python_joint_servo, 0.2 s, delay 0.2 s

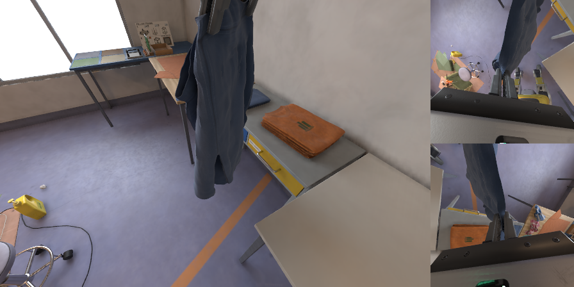R joints 112 17 -64 64 97 -108 -98, 506 -59 1335, 21 28 -94, 43 84 34, 9. L joints 144 2 -103 75 127 -107 38, 382 8 1326, 21 27 -94, -43 -84 -33, 5. Torso joints 479. Base. Head 0 46. Camera 121 0 1353, 70 0 -72, 0 -100 0
right.servo_j([1.961, 0.289, -1.113, 1.109, 1.689, -1.877, -1.709])
right.gripper.move(0.009)
left.servo_j([2.515, 0.039, -1.790, 1.305, 2.212, -1.862, 0.671])
left.gripper.move(0.005)
torso.move(0.479)
base.move(0.000, 0.000, 0.000)
head.move(0.001, 0.801)

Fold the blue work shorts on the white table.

right.servo_j([1.961, 0.292, -1.112, 1.114, 1.689, -1.876, -1.707])
right.gripper.move(0.005)
left.servo_j([2.518, 0.037, -1.790, 1.304, 2.212, -1.863, 0.674])
left.gripper.move(0.003)
base.move(0.000, 0.000, 0.227)
